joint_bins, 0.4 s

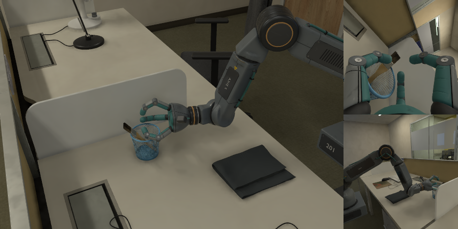R joints 31 57 103 139 86 -139, 724 -320 131, 96 -27 3, -25 -83 50, 42, tips 0 -30 133, 25 14 132, -25 15 133. Torso joints 410. Camera 983 522 758, -33 -75 -57, -91 42 -4

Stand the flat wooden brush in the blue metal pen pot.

132 98 159 123 129 129 76 128 128 128 129 128 128 128 128 128 128
